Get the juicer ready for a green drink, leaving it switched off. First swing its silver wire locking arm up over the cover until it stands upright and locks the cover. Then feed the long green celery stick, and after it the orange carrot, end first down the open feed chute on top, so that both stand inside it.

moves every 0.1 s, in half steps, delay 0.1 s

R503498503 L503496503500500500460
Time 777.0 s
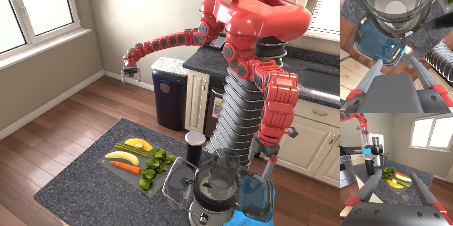C539 R443682541516507402401503484080e476662628 L575673378500600500475500597080e590611424

L496482498494498502460
L489460491485492508460
L480430480474486515460
L473402473466482522460
L465382467459480529460
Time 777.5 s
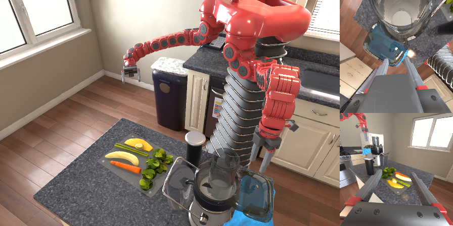C539 R443682541516507402401503484080e476661628 L572662374493599485467512594030e594609428

L458374465456478531470
L450374462454474536500
L440376460455470540500
Re500502497 L424384460458464543500e475508520
L412398461461460546500
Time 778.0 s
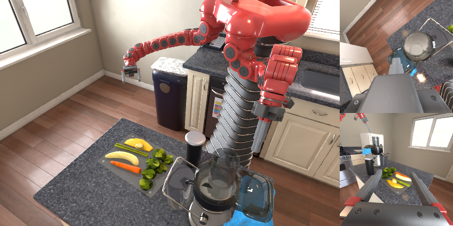C539 R443682541516507402401503484080e476662628 L558633365475582448441529575000e594609433

L400418469467458548500
Re497500497 L388438474473452551500e390544521
L380472486486448550500e347560524
L375502498494444548500e317564529
L380536510505444541500e314564537
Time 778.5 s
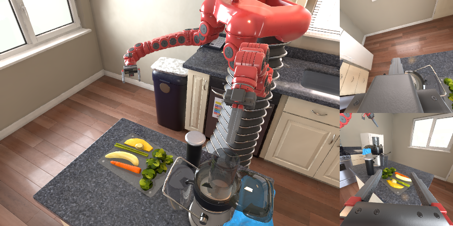C539 R443681542516507402401503484080e476661628 L535621359472561426412513545000e576615436

L388552522509446537500e326558545
L399564531511448533500
L407576540511448530500
L412582546510450529500
L415590549511452528500
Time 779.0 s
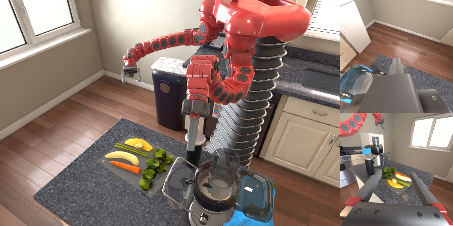C539 R443682541516507402401503484080e476661628 L510635365487561422402483504000e540628446

L421594549510454526500e412550552
L426596550508456525500e424548547
L433600551507456523500e434546543
L439604552506458522500
L442604552504458523500
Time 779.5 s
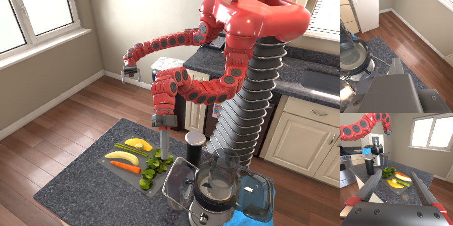C539 R443682541516507402401503484080e476661628 L490661377504566425414463463000e516642460

L446608551504460523500
L450608550506462522500
L455606546505464520500
L464592540503468519500
L473572532502476514500
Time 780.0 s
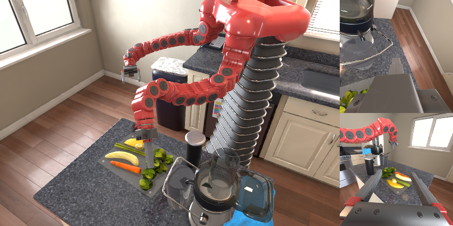C539 R443682541516507402401503484080e476661628 L478687388515570430437453439000e505653466

L485544522501484510500
L494520511
hold
hold
L503496500
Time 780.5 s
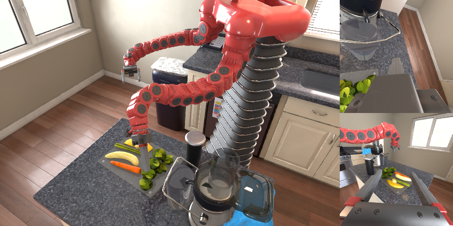C539 R443682542516507402401503484080e476661628 L475693391517571431443450434000e502654467

hold
L503496500
L504494502
hold
hold
hold
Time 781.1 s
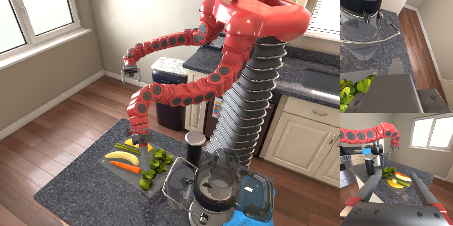C539 R443682542516507402401503484080e476661628 L476693391517571431443450434000e502654468

L519510488
L537522475
L553536463
L558538459
L557526462
L556512469
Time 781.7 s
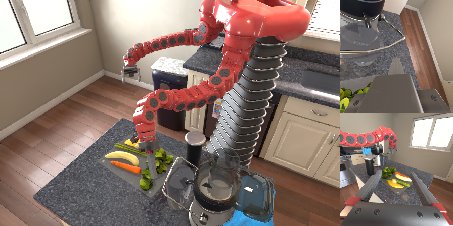C539 R443682541516507402401503484080e476661628 L485699383517571431443450434000e509663464

L549488477499500496500
L546462480496500493500e516486488
L552442480495500488500e509480489
L562438474495498488500e511482488
L571438471495498486500e511482485
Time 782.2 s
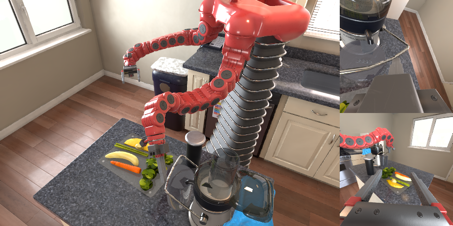C539 R442682542516507402401503484080e476661628 L493695380519569430441451436000e512663463

L581440468495496486500
L585448467495498486500
R504496499 L577450469494498487500
L567456473494500487500
L561460475495500488500
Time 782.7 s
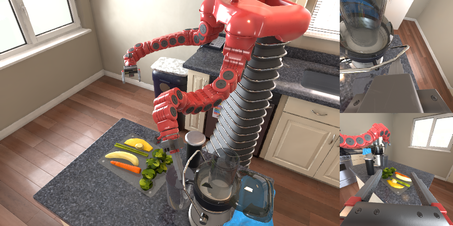C539 R443682541516507402401503484080e476661628 L512681372527564428436456437000e517660459

R501498501 L556468479496500490500
L549474483496498493500
L532482491
hold
R503498503
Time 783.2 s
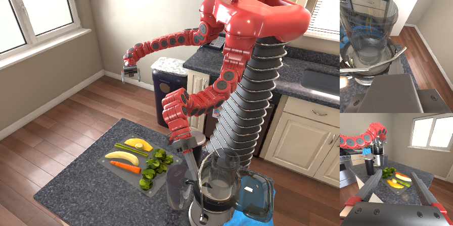C539 R443682541516507402401503484080e476661628 L522675368531560426434458438000e520660456

hold
hold
hold
hold
L501500501
hold
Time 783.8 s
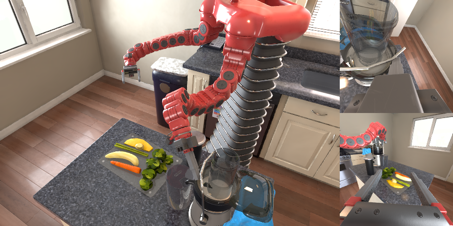C539 R443682541516507402401503484080e476661628 L522675368531560426434458438000e520660456

L503500503
hold
hold
hold
L491480505
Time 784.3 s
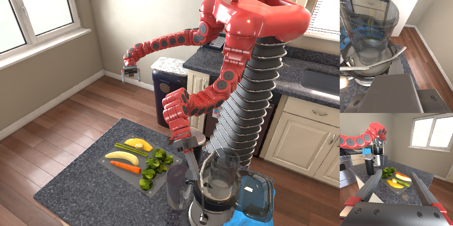C539 R443682541516507402401503484080e476661628 L522675368531560426434458438000e520660456

L484464509
L495460518
L514472525
L529486517
L534494505
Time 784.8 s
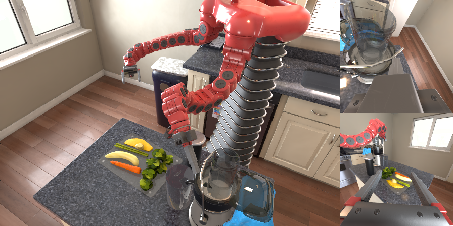C539 R443682541516507402401503484080e476661628 L521670372530560426434458438000e518657458

L532504493
L526510490
L523514490
L520518490
L522518489
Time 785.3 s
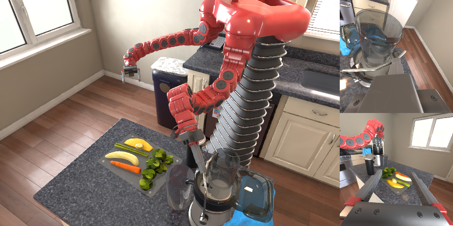C539 R443682542516507402401503484080e476661628 L527669371530559425433457439000e520659458

R503496497 L523518487
R504496496 L522518488
hold
R506496492 L520518490
L516516491
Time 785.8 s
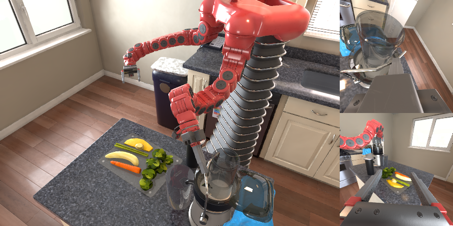C539 R443682542516507402401503484080e476661628 L528669370530559425433456440000e521659457

R504496496 L503506500
L493496507
L491496508
hold
R501498501 L498498504
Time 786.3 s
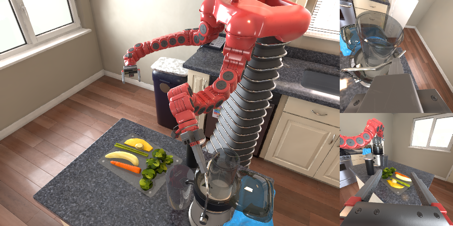C539 R443682541516507402401503484080e476661628 L527669370531560426434458438000e520658457

R501498504 L498496504
R503498503
R503498500 L503498500
L504498499
L503498497
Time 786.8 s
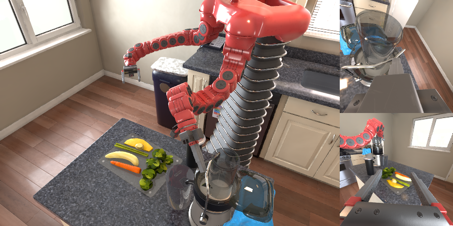C539 R443682541516507402401503484080e476661628 L527669371531560426434458438000e520658457

hold
hold
hold
L494486505500500500534
L483476507
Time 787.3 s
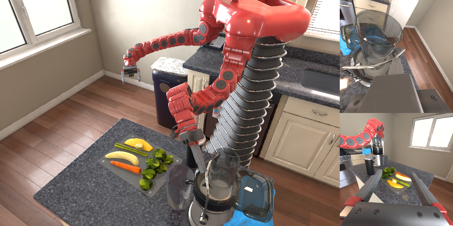C539 R443682541516507402401503484080e476661628 L526668371531560426434458438003e520657457

L468462512
R503498503 L452458516501502504500
L422472521505508520500
L394496528508516539500
L372510534511520554500
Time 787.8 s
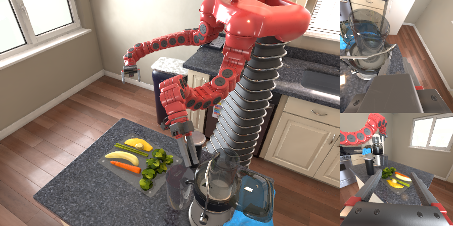C539 R443682541516507402401503484080e476661628 L514662374524563426435454439034e516650458

L365514540518522562500
L361518551526522562500
L367522565532522560500
L375528582541522555500e531488486
L390536596548520551500e545488479
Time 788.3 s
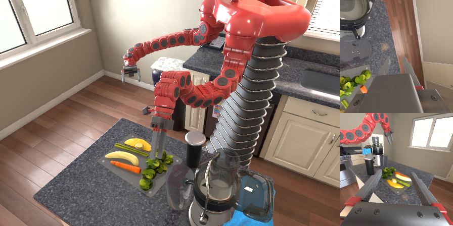C539 R443682541516507402401503484080e476661628 L482667385479577439452438438034e517645459

L410546610556516541500e548492479
L429554619559514533500e541506480
L450566622557512522500e528520486
L466576621554510513500e517534495
L485584618551508506500
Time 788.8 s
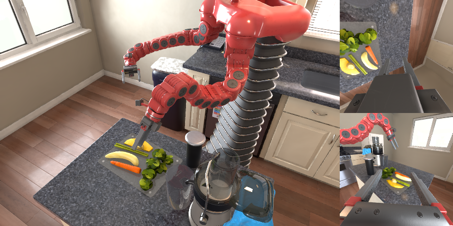C539 R443682542516507402401503484080e476661628 L463680411453585478459457420034e525646456

L498592612545506500500
L507598607539504495500
L513602601534502493500
L517604594527498494500
L522606588522496494500
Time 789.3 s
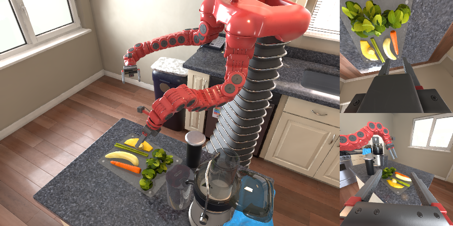C539 R443682541516507402401503484080e476661628 L463705438454588510457487411034e524663467

L524606581516496494500
L525602574513496494500
L522584561512496495500
L517562546509496495500
L511534525
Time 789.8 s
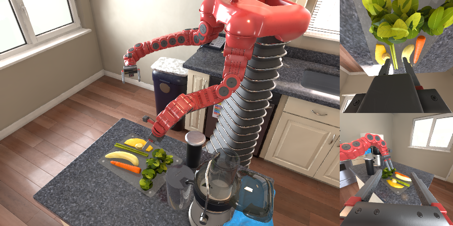C539 R443682542516507402401503484080e476661628 L468727455456588519460499409034e523678482

hold
hold
hold
L494518502
L490538504
L487552506
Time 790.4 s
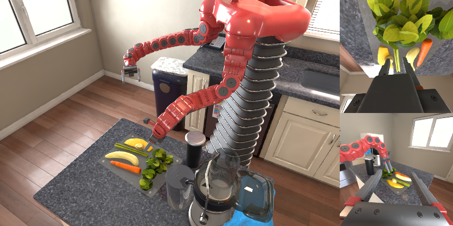C539 R443682542516507402401503484080e476661628 L468730456457588519460500408034e523679483

L487550503
L488546505
L493538504
L494534505
L495532507
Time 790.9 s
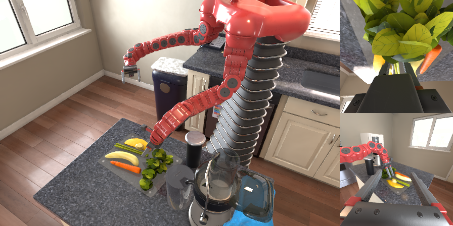C539 R443682542516507402401503484080e476661628 L464743457457588519460500408034e524686483

L497520503
hold
hold
L501500501
hold
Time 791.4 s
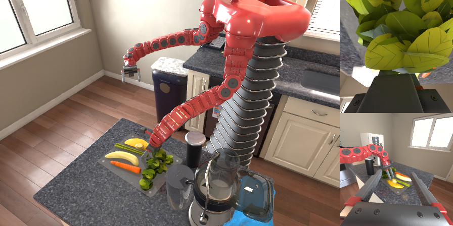C539 R443682542516507402401503484080e476661628 L463746457457588519460500408034e525687483

hold
L503498500501500501493
hold
hold
L501498501500500500493
hold
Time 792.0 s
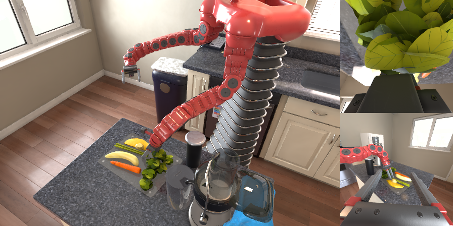C539 R443682542516507402401503484080e476661628 L463746457457588519460500408021e525687482

L501498501500500500493
hold
L503498500500500500493
hold
L501498501501500501493
L500494500
L501472499
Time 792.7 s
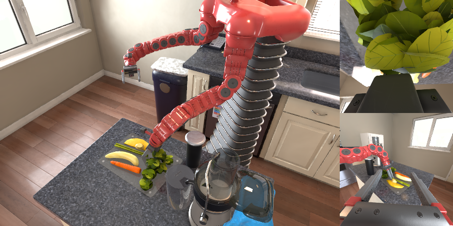C539 R443682542516507402401503484080e476661628 L463746457457588519460500408016e525687482

L503446497499500501500
L506422495e487454501
L509410492
L512416492
L510430491
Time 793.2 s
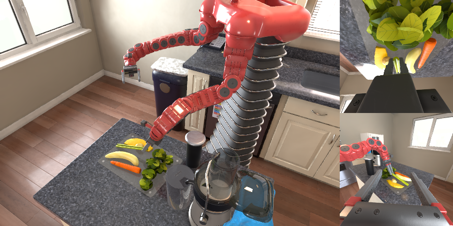C539 R443682542516507402401503484080e476662628 L464732456456588518460499408016e523680484

L507458493
hold
hold
L503498500
hold
L500484492499502501500
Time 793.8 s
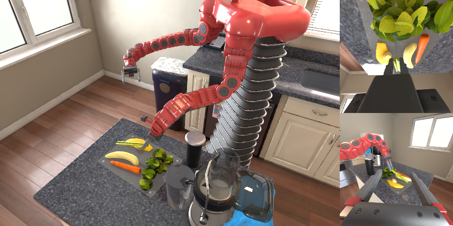C539 R443682542516507402401503484080e476661628 L465725455457588519460500408016e522675482

L496460477495504507500
L488434460492506512500
L482410447489506515500
L480396435486508518500
L480390432485508519500
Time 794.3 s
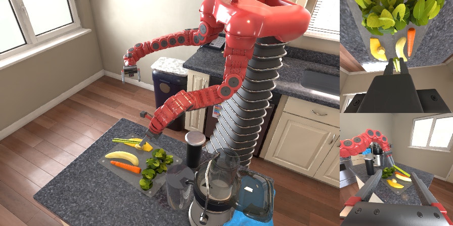C539 R443682542516507402401503484080e476661628 L462710446451586515456490411016e523667473

L480390429482508519500
L484392431481508517500
L489392427475506514500
L492392422470502511500
L493394420463500506500
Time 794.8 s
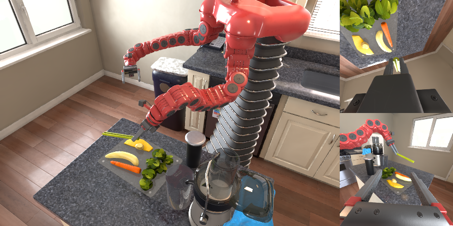C539 R443682541516507402401503484080e476662628 L458687430442581505453472416016e527656460

L498396419460498506500
L502396421456498502500
L509396417451496496500
L518394415445492490500e490432501
L526396415444490485500e493434507
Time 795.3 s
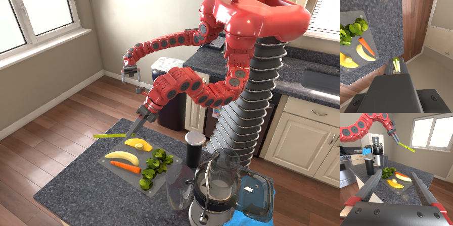C539 R443682541516507402401503484080e476661628 L459661408443577472454442433016e528637453

L534394418443490481500
L547398421442488474500e482448516
L558398427441486467500e473456524
L568398434443484460500e472458525
L581398444447482453500e469462528
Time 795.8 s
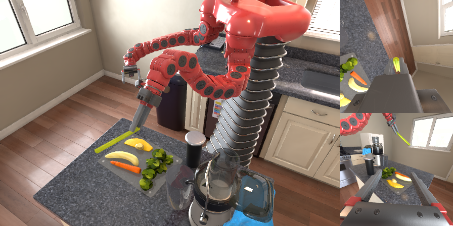C539 R443682541516507402401503484080e476661628 L470637389465566433443428459016e524624457

L593402457453480451500e466472528
L604406469459478448500e466480528
L612414481468478446500e476480524
L617422493478478445500e478480517
L620428500486480445500e484480509
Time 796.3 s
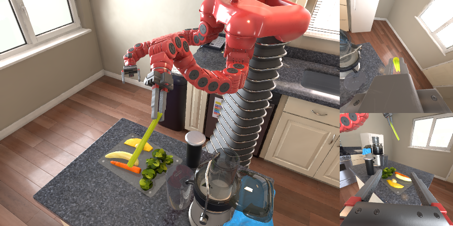C539 R443682542516507402401503484080e476661628 L493615382502549413421447469016e519618462

L623434509495480446500e485478508
L627440516502480448500e487480501
Re495504497 L623446521509480450500e484480501
Re495504497 L619452525514482453500e476482497
L606462526516484461500
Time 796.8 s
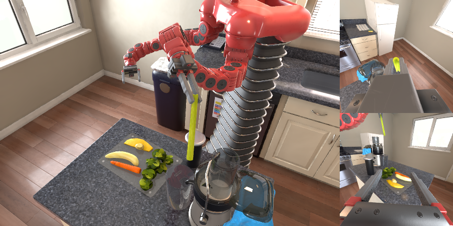C539 R443682541516507402401503484080e476661628 L519603384530542415412479458016e517614463

Re499502496 L585474523516488470500e472490498
L557484516511492479500e475494496
L528494510
hold
hold
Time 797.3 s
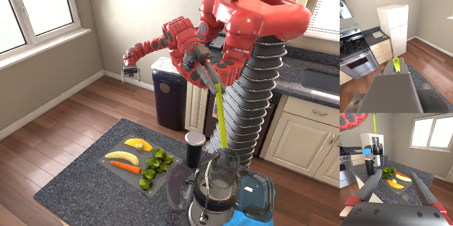C539 R443682541516507402401503484080e476661628 L533598388544543421413500451016e513611462

R503496500 L504498502
L503500500
L507520493501500501500
L512542484505500503500e496530487
L517562477508500503500e498538480
L517570471510500505500
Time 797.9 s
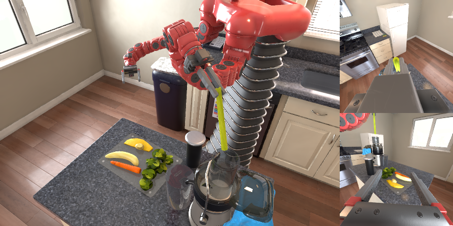C539 R443682541516507402401503484080e476661628 L534602387543544422413500451016e513614462

R503496503 L520572469511498506500
L523570469512498508500
R503498503 L518554476512500508500
Re493504498 L512538484511502506500e505512479
R503498500 L508524488508502503500e501506483
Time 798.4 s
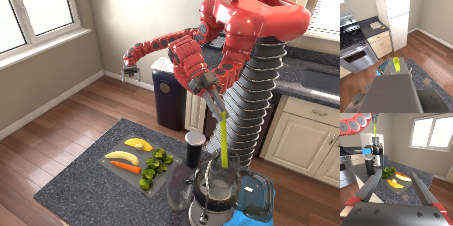C539 R443682541516507402401503484080e476661628 L539619379542554427413500451016e517623454

Re499502499 L508520491507500505500e499502490
R501498501 L510520491507500505500
L513522491508500506500
L517534483511500506500
R506496500 L519554473516500509500
